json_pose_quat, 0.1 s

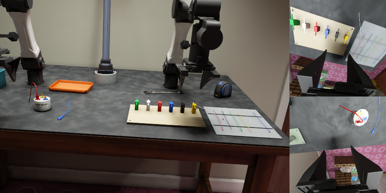R 399 -292 126, 4 2 -100, 1 100 2, 75. L 397 297 120, -2 -1 -100, 3 100 -1, 63. Camera 1190 66 374, -93 10 -35, 8 100 6
{"right": {"position": [0.399, -0.292, 0.126], "rotation": [0.019, 0.005, 1.000, 0.010], "gripper": 0.075}, "left": {"position": [0.397, 0.297, 0.120], "rotation": [0.008, -0.016, -1.000, 0.004], "gripper": 0.063}}

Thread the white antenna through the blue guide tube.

{"right": {"position": [0.394, -0.269, 0.124], "rotation": [0.013, 0.002, 1.000, 0.010]}, "left": {"position": [0.392, 0.302, 0.117], "rotation": [0.009, -0.003, -1.000, 0.004], "gripper": 0.054}}
